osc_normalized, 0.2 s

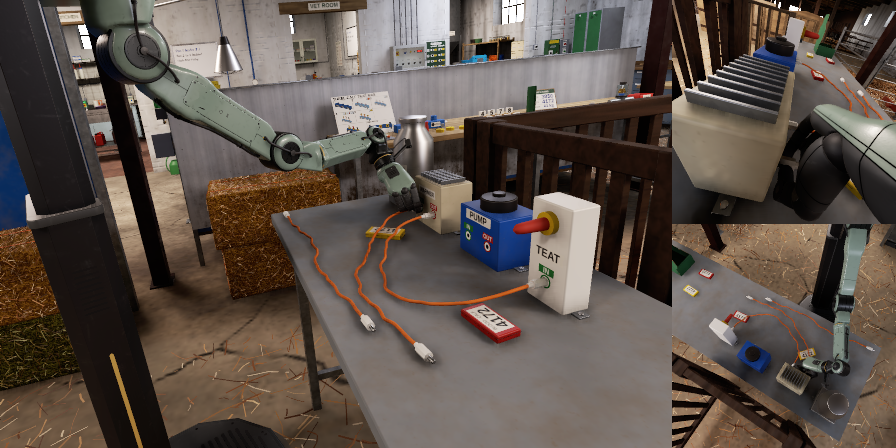R 760 -95 39, 31 -18 -94, -48 -88 1, 2, tips 19 41 127, 24 71 130, 8 54 76, -14 51 67. Base. Camera -130 -1016 482, 51 79 -34, 82 -57 -9

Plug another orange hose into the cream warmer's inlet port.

[-0.022, -0.004, -0.006, -0.003, 0.000, -0.007, 1.00, -0.026, -0.104, 0.053, -0.022, 0.111, 0.066, 0.000, 0.000, 0.000, 0.000, 0.000, 0.000, 0.000, 0.000, 0.000]
